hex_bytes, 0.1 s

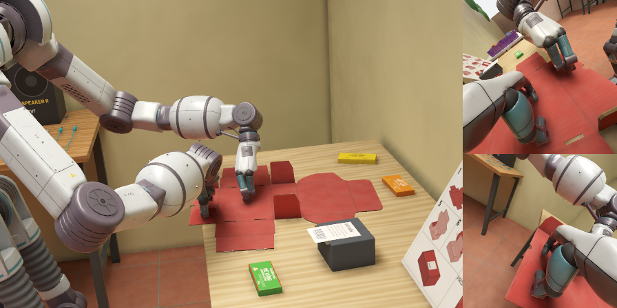R -145 812 1738, 1 99 13, 3 -13 99, 24, tips 23 27 132, 25 90 135, 9 54 93. L -22 822 1819, 0 100 -2, 1 2 100, 26, tips 24 -26 133, 25 -90 135, 8 -54 93. Base. Camera 823, -3 35 94, 100 8 0

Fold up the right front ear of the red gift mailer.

7F979A6E982B807800C9A800800800800800800800800800800800800800800800BEB800800800800800800800800800800800800
